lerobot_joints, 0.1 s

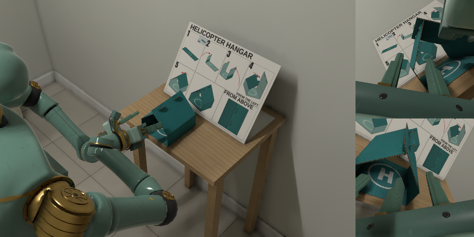R joints 62 10 -86 103 12 -122 -98, 564 -8 91, 98 -14 -17, 2 -70 71, 39. L joints 70 31 -112 96 -42 -93 -71, 570 81 65, 88 -33 34, 2 -70 -72, 39. Torso joints 240. Base. Camera -66 -723 1008, 53 51 -68, 69 -72 -1
{"right_j1.pos": 62.0, "right_j2.pos": 9.9, "right_j3.pos": -85.6, "right_j4.pos": 102.9, "right_j5.pos": 11.5, "right_j6.pos": -122.0, "right_j7.pos": -97.8, "right_grip.pos": 35, "left_j1.pos": 70.2, "left_j2.pos": 31.1, "left_j3.pos": -112.3, "left_j4.pos": 96.1, "left_j5.pos": -41.9, "left_j6.pos": -93.4, "left_j7.pos": -71.5, "left_grip.pos": 35, "t1.pos": 239.9, "forward.pos": 0.0, "left.pos": 0.0, "turn_left.pos": 0.0}

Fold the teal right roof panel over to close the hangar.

{"right_j1.pos": 57.6, "right_j2.pos": 10.7, "right_j3.pos": -84.5, "right_j4.pos": 110.2, "right_j5.pos": 10.7, "right_j6.pos": -129.1, "right_j7.pos": -98.6, "right_grip.pos": 62, "left_j1.pos": 67.4, "left_j2.pos": 35.8, "left_j3.pos": -113.4, "left_j4.pos": 101.2, "left_j5.pos": -44.8, "left_j6.pos": -96.5, "left_j7.pos": -71.1, "left_grip.pos": 62, "t1.pos": 239.9, "forward.pos": 0.0, "left.pos": 0.0, "turn_left.pos": 0.0}
